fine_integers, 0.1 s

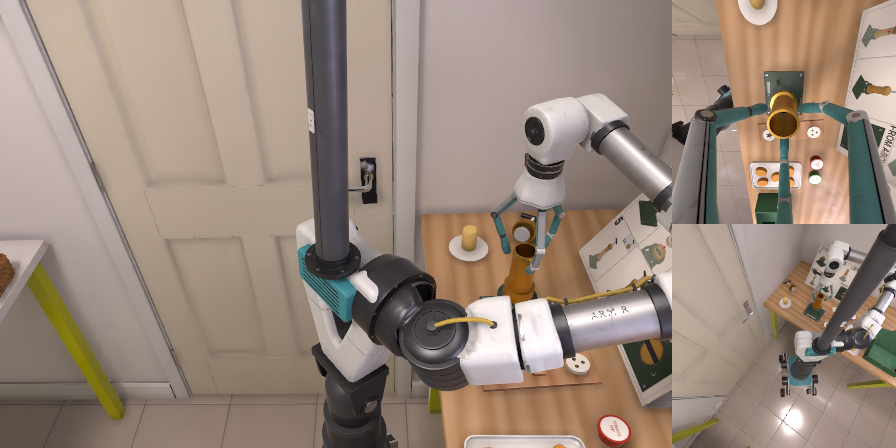R 378 -91 200, 0 1 -100, 37 -93 -1, 58, tips 0 -35 199, 31 18 199, -30 18 200. Base. Camera -338 -556 985, 40 65 -65, 81 -58 -7
37776,-9098,19985,-30785,-5935,34,5777,0,-3518,19909,3063,1781,19934,-3021,1814,19978,0,0,0

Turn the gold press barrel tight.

37755,-9174,19982,-27173,-15633,70,5768,0,-3529,19907,3037,1712,19943,-3014,1803,19985,6,-13,0
